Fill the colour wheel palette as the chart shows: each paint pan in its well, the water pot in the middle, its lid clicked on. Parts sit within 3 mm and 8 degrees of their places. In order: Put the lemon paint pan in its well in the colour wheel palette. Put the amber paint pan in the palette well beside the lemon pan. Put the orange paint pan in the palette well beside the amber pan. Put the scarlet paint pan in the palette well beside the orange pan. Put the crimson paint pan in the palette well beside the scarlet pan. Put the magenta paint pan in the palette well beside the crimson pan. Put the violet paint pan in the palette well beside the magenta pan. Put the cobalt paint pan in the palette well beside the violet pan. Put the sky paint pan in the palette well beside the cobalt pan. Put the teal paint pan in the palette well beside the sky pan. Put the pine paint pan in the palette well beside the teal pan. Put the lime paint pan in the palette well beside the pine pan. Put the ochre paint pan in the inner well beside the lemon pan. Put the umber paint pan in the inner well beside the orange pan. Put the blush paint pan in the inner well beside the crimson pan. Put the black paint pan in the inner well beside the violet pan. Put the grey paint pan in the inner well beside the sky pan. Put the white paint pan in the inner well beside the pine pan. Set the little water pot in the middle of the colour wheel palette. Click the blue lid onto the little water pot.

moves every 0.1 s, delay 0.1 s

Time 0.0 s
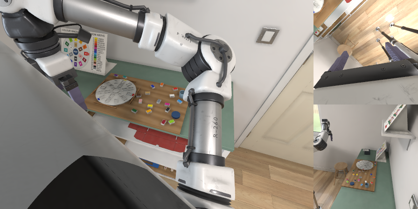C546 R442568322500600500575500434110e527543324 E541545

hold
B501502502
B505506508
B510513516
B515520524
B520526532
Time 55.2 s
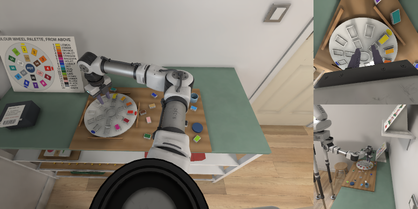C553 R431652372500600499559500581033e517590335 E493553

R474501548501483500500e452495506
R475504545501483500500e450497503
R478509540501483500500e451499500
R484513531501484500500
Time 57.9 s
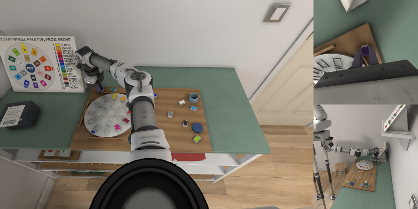C553 R417662397500600500521500598018e485592337 E493553

R504476490499511500500
R508477479499516500500e528488504
R511482469499519500500
R513489463499521500500
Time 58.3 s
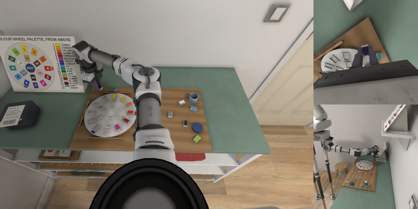C553 R419652391500600501538500593018e491588338 E493553

R513494461499521500500
R513499459499521500500
R513500459499521500500e530505496
R513501460499521500500e529504495
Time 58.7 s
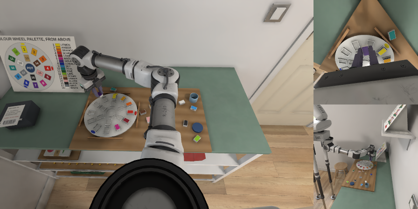C553 R424650376500600501563500578018e506589338 E493553

R513500460499521500500e526504495
R513501460499521500500e524507494
R513501460499521500500e521507494
R513501460499521500500e521508493
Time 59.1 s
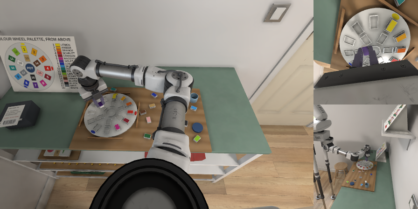C553 R430650360500600501583500556018e517591335 E493553

R514501460499521500500e520508493
R514501460499521500500e519510492
R513503461499521500500e517511492
R511506465499521500500e513510493
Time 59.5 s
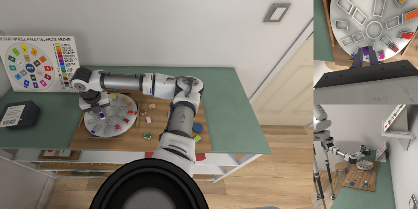C553 R435650343500600500596500529018e525594332 E493553

R510510470499521500500
R507512479499519500500
R504511489500516500500
R501508496500509500500
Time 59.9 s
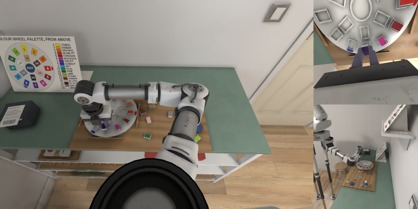C553 R439654333500600500600500502018e530599329 E493553

hold
R500500501
hold
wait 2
R500505501
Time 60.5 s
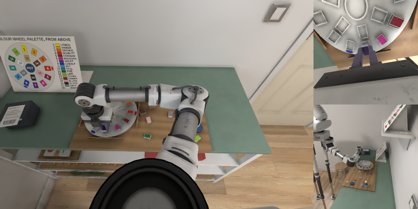C553 R439655332500600500600500497018e530601329 E493553

R500510502
R500511501
R500509500
R501507500
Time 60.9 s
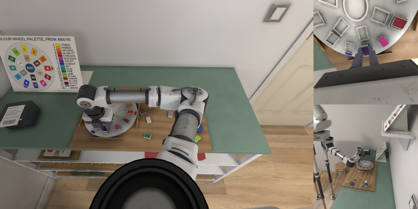C553 R439659333500600500600500497018e530602328 E493553

R501505500
R501504500
hold
hold
R500501500500501500515
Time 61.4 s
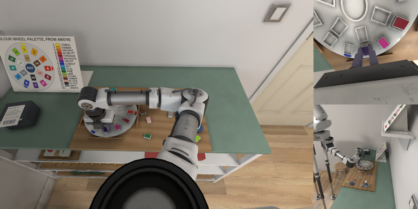C553 R439660333500600500600500497018e531603328 E493553

hold
hold
hold
hold
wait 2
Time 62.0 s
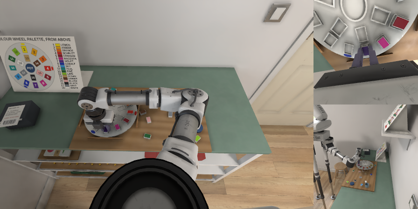C553 R439660333500600501600500496018e531603328 E493553

hold
R500496500
R500489500
R506482506500498500500e505487502
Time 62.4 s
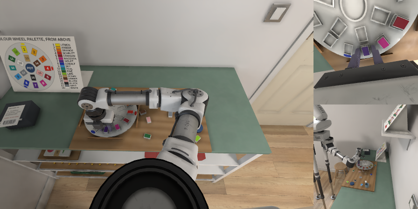C553 R439660333500600500600500496033e531603328 E493553

R516480516500494499500
R528483527500490499500
R536489535500487500500
R540495540500484500500
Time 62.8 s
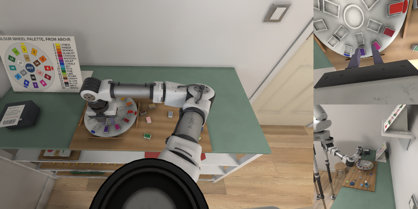C553 R445653339500600500600500503033e536598327 E493553

R542499542500483500500e528488486
R542500541500483500500e525487487
R542500541500483500500
R542500541501483499500
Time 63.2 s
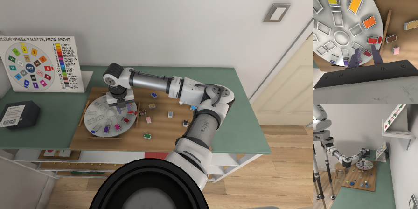C553 R462652355500600500597500526033e547593322 E493553

R542500542501483499500
R542500541501483500500
R542500541500483500500e508493495
R540503539500483500500e504493498
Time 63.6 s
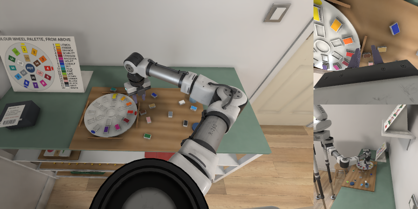C553 R479652372500600500588500548033e553591318 E493553

R536508535501483499500e501496500
R527513527501484499500e500500500
R516516516501487499500
R507513508501492500500
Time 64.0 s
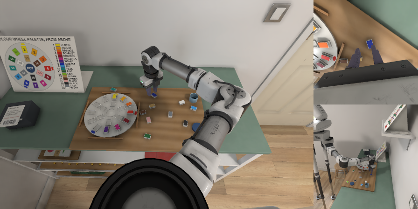C553 R493655386500600500574500567033e554589317 E493553

hold
R501502500500499500500
hold
R499500500
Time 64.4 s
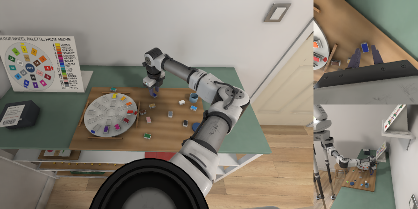C553 R495658388500600500569500572033e553591318 E493553

R499502500
R499507499500498500500
R499511499500497500500
R499511500
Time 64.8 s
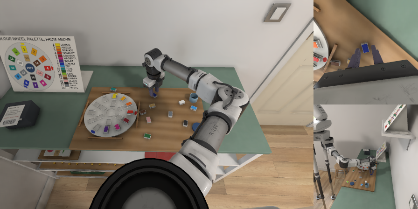C553 R495659387500600500568500573033e553591318 E493553

R499507500
R500503500
hold
R500500500500500500467
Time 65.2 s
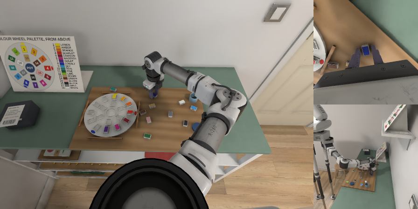C553 R495662387500600500567500574033e553593318 E493553

hold
hold
hold
hold
hold
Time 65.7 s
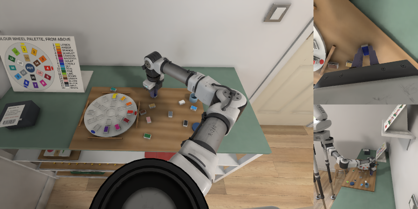C553 R495662387500600500567500574018e553593318 E493553

R500499500
R500494500
R499487499500501500500
R494478495500506500500
R487472490500512500500e502486501
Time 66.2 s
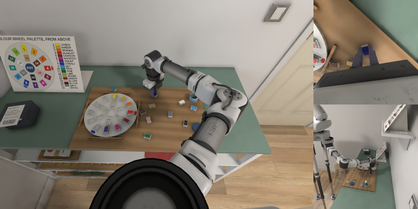C553 R495660387500600500567500574018e553592317 E493553

R476476482500517500500e499488503
R466483475500519500500e496495504
R460492470499520500500e492502506
R459497469499521501500e490504507
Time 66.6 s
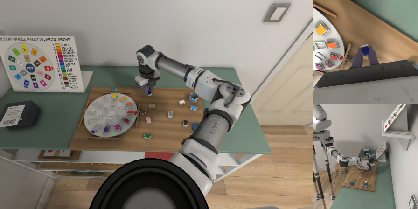C553 R486651381500600501581499558018e553588318 E493553

R459500469499521501500
R460501469500521500500
R459501469499521500500
R459500470499521501500e481506511
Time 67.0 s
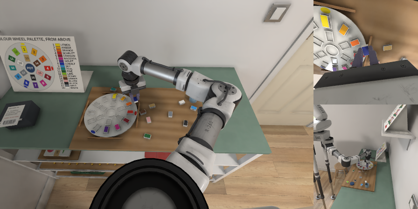C553 R469650368500600500595500532018e548590322 E493553

R459500470500521501500e478505512
R459500469500521500500e477506512
R459500469499521500500e472508513
R459500470499521500500e472509512
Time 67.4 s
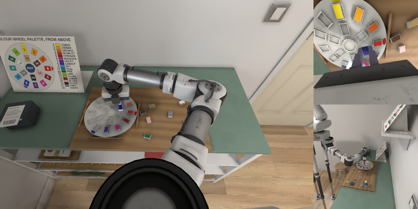C553 R453650356500600500600500503018e539593327 E493553

R459501469500521501500e468507512
R460502470500521501500
R464505473500521500500
R469509476499521500500
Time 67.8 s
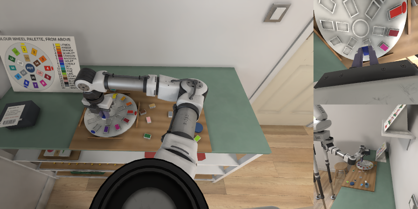C553 R436650343500600500597500474018e527596332 E493553

R478512484500519500500
R488513491500516501500
R496508496500509501500
R499503499
